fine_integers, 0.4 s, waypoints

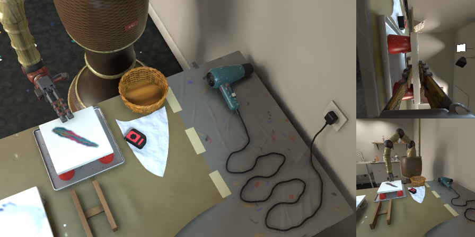R 365 -428 72, 99 -11 2, -1 0 100, 17. Base. Camera 1131 -662 1370, -34 36 -87, 66 75 5
36463,-42826,7195,12462,11175,11310,1735,0,0,0

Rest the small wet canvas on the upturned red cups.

36479,-42807,7189,12433,11164,11312,4551,-5,9,0
